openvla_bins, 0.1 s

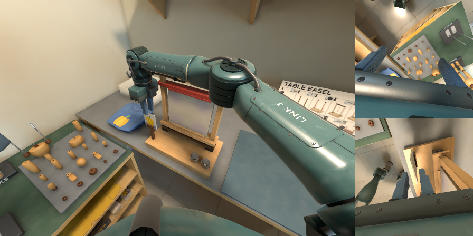R -124 -35 567, 0 76 65, 51 -56 65, 23. L -340 45 202, 0 75 66, -99 11 -13, 110. Base. Camera 567, 0 -75 -66

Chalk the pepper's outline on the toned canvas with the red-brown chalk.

133 124 118 128 128 128 54 128 128 128 128 128 128 255 128 128 128
